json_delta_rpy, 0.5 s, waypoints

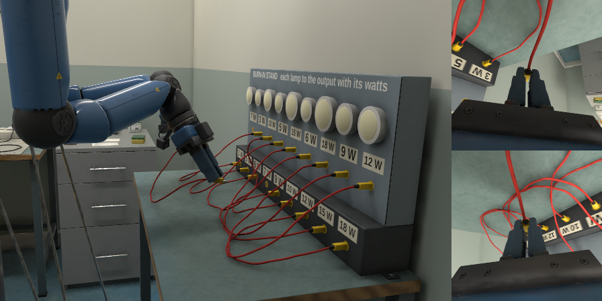R 411 -76 114, 45 -37 -81, 63 78 -1, 11. L 422 312 121, 41 42 -81, -72 69 0, 11. Base. Camera 186 -963 361, 27 94 -20, 96 -27 3

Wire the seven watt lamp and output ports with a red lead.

{"right": {"position": {"x": 82.1, "y": 120.6, "z": -33.8}, "rotation": {"roll": 0.6, "pitch": -0.2, "yaw": 30.6}, "grip": 0.00}, "left": {"position": {"x": 94.1, "y": 10.8, "z": 33.7}, "rotation": {"roll": 0.0, "pitch": 0.2, "yaw": -32.3}, "grip": 0.00}, "base": {"forward": 0.1, "left": 0.0, "turn_left": 0.0}}
